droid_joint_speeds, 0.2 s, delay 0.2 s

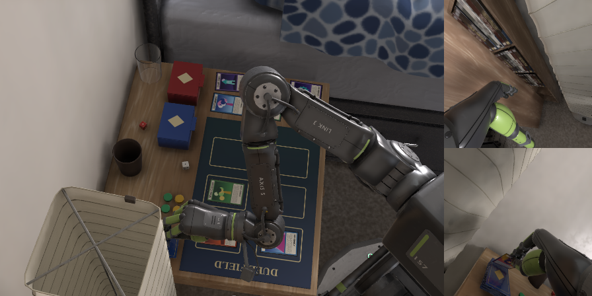R joints -45 129 13 132 14 -98 139, 466 -430 752, 51 -51 -70, 50 -49 72, 0, tips 15 40 124, 24 49 125, 6 52 125, -10 43 56, -22 42 51. L joints 94 -7 -57 60 43 -100 53, 586 -74 875, 0 0 -100, -100 0 0, 96, tips 15 12 123, 21 -106 124, 4 -106 125, -13 -107 122, -28 -104 102. Torso joints 138. Camera 696 18 1997, -32 -38 -87, -80 60 2

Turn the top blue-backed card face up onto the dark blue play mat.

[0.91, -0.24, -0.24, 0.22, 0.68, 0.49, -0.54, 1.00, 0.000, 0.000, 0.000, 0.000, 0.000, 0.000, 0.000, 0.000, 0.000, 0.000, 0.000, 0.000, 0.000, 0.000, 0.000, 0.01, 0.00, 0.00, -0.01, 0.00, 0.00, 0.00, 0.00, 0.000, 0.000, 0.000, 0.000, 0.000, 0.000, 0.000, 0.000, 0.000, 0.000, 0.000, 0.000, 0.000, 0.000, 0.000, -0.002]
